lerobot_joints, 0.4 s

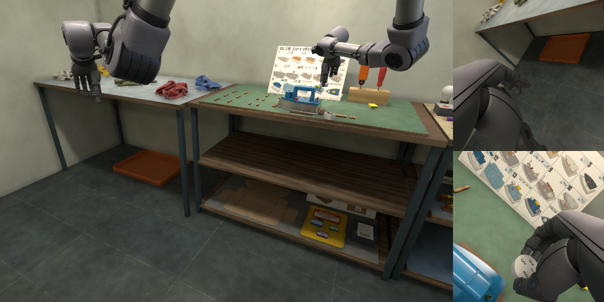R joints 2 33 92 5 -69 52, 474 -539 921, 1 1 -100, 69 -73 0, 31, tips 15 24 124, 22 69 125, 5 70 125, -12 43 55, -28 40 51. L joints 21 21 80 23 -65 -4, 592 424 930, 0 0 -100, -100 0 0, 96, tips 15 12 123, 26 -105 124, 5 -106 125, -16 -106 122, -40 -102 103. Torso joints 556. Base. Camera -384 433 1141, 80 -42 -43, -47 -88 1
{"right_j1.pos": 2.0, "right_j2.pos": 32.9, "right_j3.pos": 92.4, "right_j4.pos": 4.8, "right_j5.pos": -69.4, "right_j6.pos": 52.4, "right_grip.pos": 32, "right_thumb_x.pos": 14.7, "right_thumb_y.pos": 23.9, "right_thumb_z.pos": 124.2, "right_index_x.pos": 22.5, "right_index_y.pos": 69.1, "right_index_z.pos": 125.3, "right_middle_x.pos": 5.0, "right_middle_y.pos": 70.4, "right_middle_z.pos": 125.1, "right_ring_x.pos": -11.8, "right_ring_y.pos": 43.2, "right_ring_z.pos": 55.5, "right_little_x.pos": -27.7, "right_little_y.pos": 40.0, "right_little_z.pos": 50.7, "left_j1.pos": 21.3, "left_j2.pos": 21.2, "left_j3.pos": 80.3, "left_j4.pos": 22.5, "left_j5.pos": -65.3, "left_j6.pos": -3.8, "left_grip.pos": 100, "left_thumb_x.pos": 15.0, "left_thumb_y.pos": 12.0, "left_thumb_z.pos": 123.1, "left_index_x.pos": 25.9, "left_index_y.pos": -105.4, "left_index_z.pos": 124.4, "left_middle_x.pos": 5.0, "left_middle_y.pos": -106.2, "left_middle_z.pos": 125.3, "left_ring_x.pos": -16.1, "left_ring_y.pos": -106.3, "left_ring_z.pos": 121.7, "left_little_x.pos": -39.7, "left_little_y.pos": -102.0, "left_little_z.pos": 103.2, "t1.pos": 556.1, "forward.pos": 0.0, "left.pos": 0.0, "turn_left.pos": 0.0}

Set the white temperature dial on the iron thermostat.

{"right_j1.pos": 10.5, "right_j2.pos": 23.6, "right_j3.pos": 90.8, "right_j4.pos": 2.9, "right_j5.pos": -70.9, "right_j6.pos": 37.9, "right_grip.pos": 17, "right_thumb_x.pos": 18.4, "right_thumb_y.pos": 58.9, "right_thumb_z.pos": 111.2, "right_index_x.pos": 21.4, "right_index_y.pos": 49.9, "right_index_z.pos": 119.3, "right_middle_x.pos": 5.0, "right_middle_y.pos": 52.3, "right_middle_z.pos": 118.1, "right_ring_x.pos": -11.6, "right_ring_y.pos": 43.3, "right_ring_z.pos": 55.5, "right_little_x.pos": -27.4, "right_little_y.pos": 39.7, "right_little_z.pos": 51.2, "left_j1.pos": 21.3, "left_j2.pos": 21.2, "left_j3.pos": 80.3, "left_j4.pos": 22.5, "left_j5.pos": -65.3, "left_j6.pos": -3.8, "left_grip.pos": 100, "left_thumb_x.pos": 15.0, "left_thumb_y.pos": 12.0, "left_thumb_z.pos": 123.1, "left_index_x.pos": 25.9, "left_index_y.pos": -105.4, "left_index_z.pos": 124.4, "left_middle_x.pos": 5.0, "left_middle_y.pos": -106.2, "left_middle_z.pos": 125.3, "left_ring_x.pos": -16.1, "left_ring_y.pos": -106.3, "left_ring_z.pos": 121.7, "left_little_x.pos": -39.7, "left_little_y.pos": -102.0, "left_little_z.pos": 103.2, "t1.pos": 556.1, "forward.pos": 0.0, "left.pos": 0.0, "turn_left.pos": 0.0}
